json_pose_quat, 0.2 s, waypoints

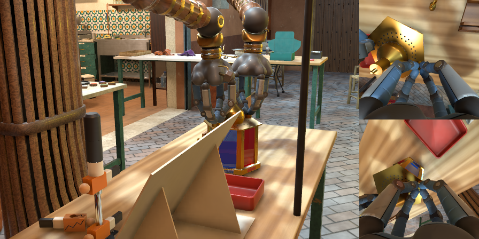R 606 -13 180, 4 8 -100, -100 0 -4, 9, tips 0 -14 179, 14 -1 178, 0 14 179, -14 1 179. L 666 132 181, -3 -9 -100, -75 66 -3, 9, tips 0 15 179, 14 -1 178, 0 -14 179, -14 1 179. Base. Camera 1033 -1124 474, -43 87 -24, 90 44 -2
{"right": {"position": [0.606, -0.013, 0.180], "rotation": [0.042, -0.705, 0.707, 0.016], "gripper": 0.009, "thumb": [0.000, -0.014, 0.179], "index": [0.014, -0.001, 0.178], "middle": [0.000, 0.014, 0.179], "ring": [-0.014, 0.001, 0.179]}, "left": {"position": [0.666, 0.132, 0.181], "rotation": [0.031, 0.409, -0.911, 0.033], "gripper": 0.009, "thumb": [0.000, 0.015, 0.179], "index": [0.014, -0.001, 0.178], "middle": [0.000, -0.014, 0.179], "ring": [-0.014, 0.001, 0.179]}, "base": [0.000, 0.000, 0.000]}

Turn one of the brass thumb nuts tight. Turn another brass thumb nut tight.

{"right": {"position": [0.607, -0.012, 0.175], "rotation": [0.038, -0.538, 0.841, 0.025], "thumb": [0.000, -0.015, 0.179], "index": [0.015, 0.000, 0.179], "middle": [0.000, 0.015, 0.179], "ring": [-0.014, 0.000, 0.178]}, "left": {"position": [0.665, 0.131, 0.175], "rotation": [0.025, 0.210, -0.977, 0.041], "index": [0.014, 0.000, 0.179], "ring": [-0.014, -0.001, 0.179]}}
